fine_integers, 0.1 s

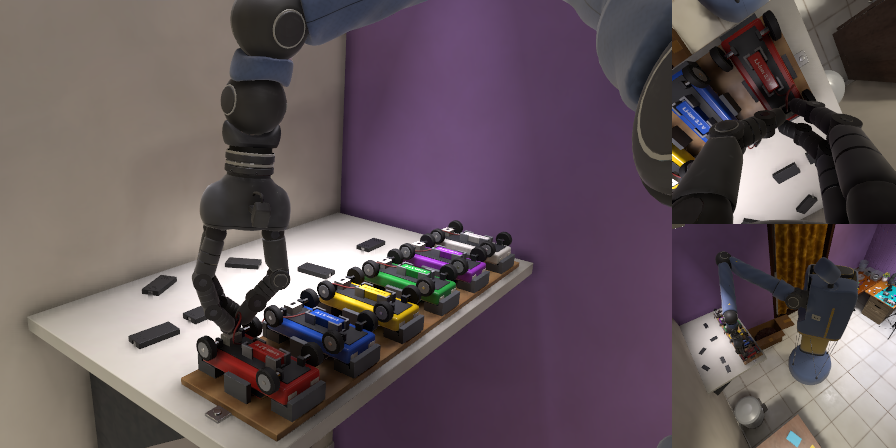R 454 -566 894, 8 12 -99, 96 27 11, 0, tips 0 -9 176, 15 16 180, -15 3 175. Base. Camera 356 109 1231, -4 -95 -31, -100 3 3
45378,-56555,89360,-18868,-24943,-2209,0,0,-889,17562,1517,1584,17984,-1517,267,17501,0,0,0

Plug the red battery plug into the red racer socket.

45485,-56648,88906,-18872,-24945,-2211,0,0,509,16862,1517,-166,17284,-1517,-131,17302,-6,-6,1
